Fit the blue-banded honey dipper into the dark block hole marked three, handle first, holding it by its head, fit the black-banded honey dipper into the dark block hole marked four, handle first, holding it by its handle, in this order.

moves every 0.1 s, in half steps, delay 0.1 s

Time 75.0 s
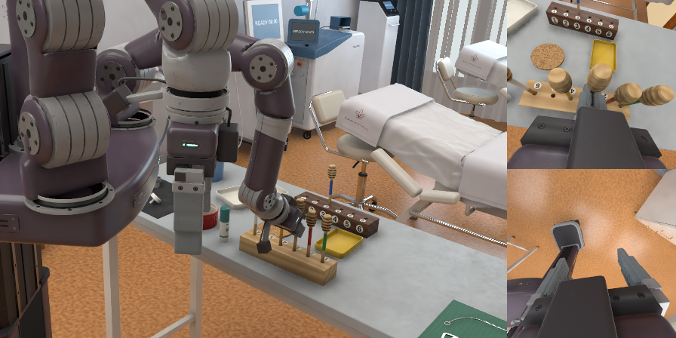C521 R487577401500600501498501400094e445486443 L536659567546565561579501439007e509553530

L499464502
L499480502
hold
hold
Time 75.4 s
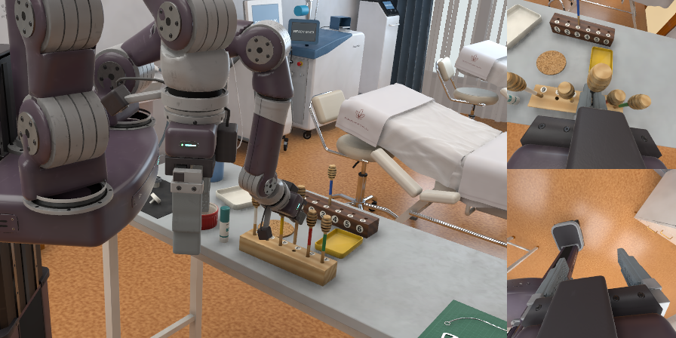C521 R487577401500600501498501400094e445486443 L536652567546564561579501439007e508545531

hold
hold
hold
L499480502
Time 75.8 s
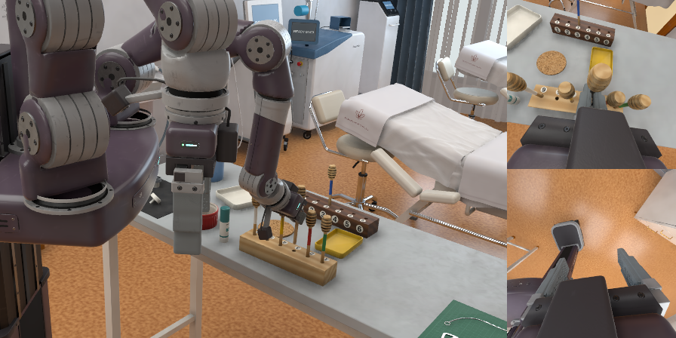C521 R487577401500600501498501400094e445486443 L536652567546564561579501439007e508545531

L499460504
L503430509
L510412518500500500500
L531422544
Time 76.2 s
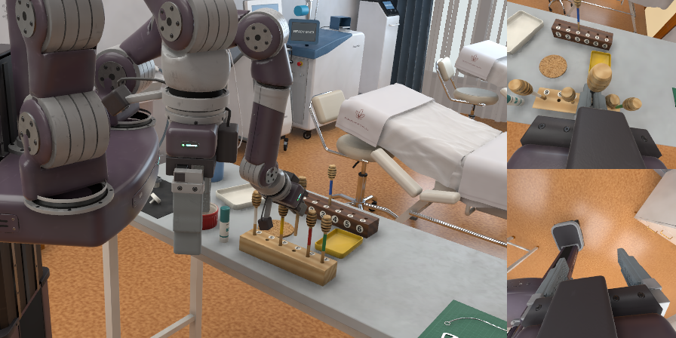C521 R487577401500600501498501400094e445486443 L537644567546564561579501439007e506538532

L553450573501502498500
L565474590
L568488597499502497500
L561502600
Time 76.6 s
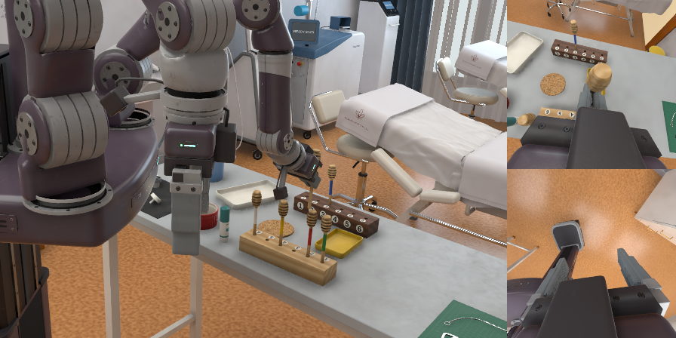C521 R487577401500600501498501400094e445486443 L546632580547564560579501438007e504528545

L552514599501504498500
L545526599501504498500
L540536600
L539544597499504497500
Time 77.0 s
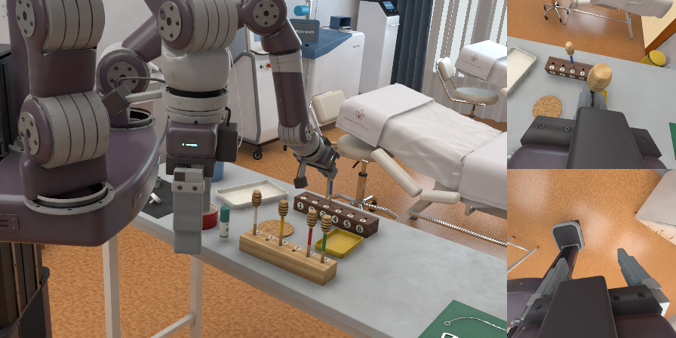C521 R487577401500600501498501400094e445486443 L558636601548564560578501437007e506533560

L541550594
L544556586
L544556575500504500500
L539548554
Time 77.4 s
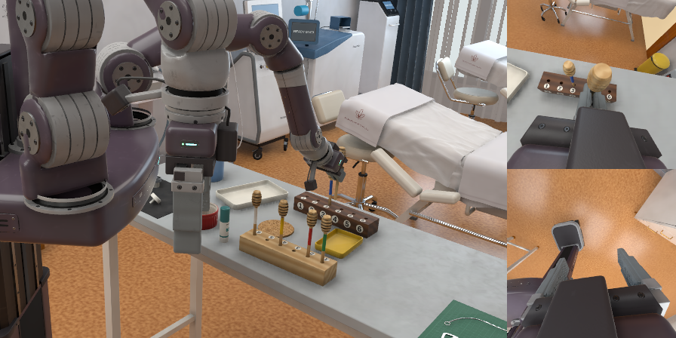C521 R487577401500600501498501400094e445486443 L567646621549564559577500436007e508548574

L527534535499502497500
L515520517
L506508506
hold
